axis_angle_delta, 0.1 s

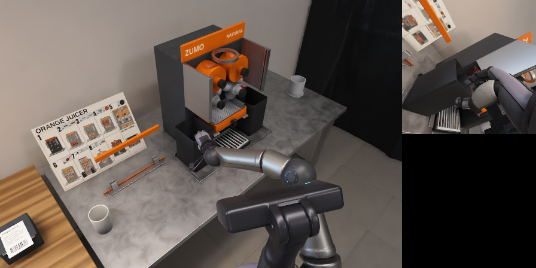R 633 113 949, 51 -4 -86, 82 30 48, 34, tips 12 16 105, 17 62 105, 4 62 105, -11 63 102. Base. Camera -203 171 1775, 74 -5 -68, -7 -100 0

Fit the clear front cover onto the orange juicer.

position: -1.7 1.1 1.5; rotation: 0.34 0.72 -0.61 12.3; gripper: 3.4; thumb: 0.0 0.0 0.0; index: 0.1 0.0 0.0; middle: 0.0 0.0 0.0; ring: 0.0 0.0 0.0
base: 0.0 0.0 0.0
